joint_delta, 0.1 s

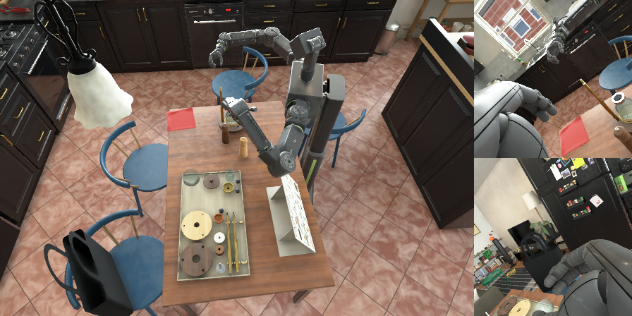R joints 93 54 -94 76 -11 60 172, 558 -161 482, -46 84 -30, 86 50 6, 27, tips 13 19 104, 18 59 105, 3 59 105, -11 60 102, -24 61 92. L joints 94 86 -57 119 128 -72 -19, 384 259 546, 13 -22 -97, -48 84 -26, 67, tips 13 1 105, 20 -79 105, 6 -79 105, -9 -34 55, -18 -33 50. Torso joints 813. Base. Camera 170 1207 1516, 11 -57 -81, -98 -19 0

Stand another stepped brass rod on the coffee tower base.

R500500500501500499501499t500500500i500500500m500500500r500500500l500500500 L500500500500501500500499t500500500i500500500m500500500r500500500l500500500 B500501501
